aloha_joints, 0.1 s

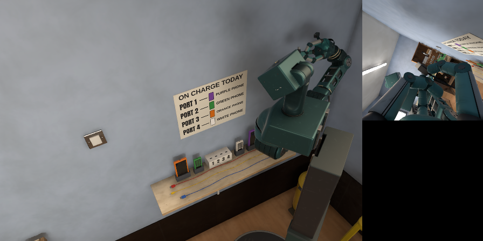R joints 100 81 33 152 -99 152, 139 -438 701, 71 69 13, 0 17 -98, 26, tips 0 30 106, 17 10 137, -13 8 137. Torso joints 766. Base. Camera -116 713 1285, 51 -57 -65, -81 -58 -12
[1.748, 1.421, 0.584, 2.658, -1.726, 2.657, 0.18, 0.000, 0.030, 0.106, 0.017, 0.010, 0.137, -0.013, 0.008, 0.137, 0.766, 0.000, 0.000, 0.000]

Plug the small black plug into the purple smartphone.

[1.748, 1.421, 0.585, 2.658, -1.725, 2.657, 0.08, 0.000, 0.029, 0.105, 0.006, 0.003, 0.130, -0.004, 0.002, 0.130, 0.766, 0.000, 0.000, 0.000]
